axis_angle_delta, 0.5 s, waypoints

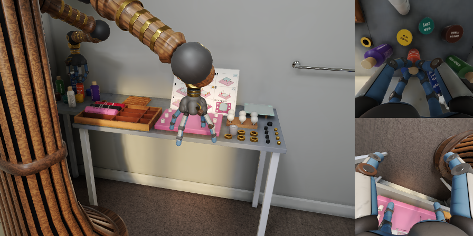R 410 -458 96, 0 0 -100, 0 100 0, 195, tips 0 -110 179, 109 0 179, 0 109 179, -109 0 179. L 599 549 130, 0 0 -100, -91 41 0, 21, tips 0 19 179, 20 0 178, 0 -21 179, -21 0 178. Base. Camera -559 -1001 653, 77 50 -40, 55 -84 2

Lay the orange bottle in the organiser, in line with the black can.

right position: 0.0 0.0 0.0; thumb: 0.0 0.0 0.0
left position: -0.6 -1.7 7.6; rotation: 0.92 0.40 0.00 5.1; gripper: 0.6; thumb: 0.0 -1.8 -1.0; index: -2.4 0.0 -1.5; middle: 0.0 2.8 -1.7; ring: 2.5 0.0 -1.5
base: 0.0 0.0 0.0
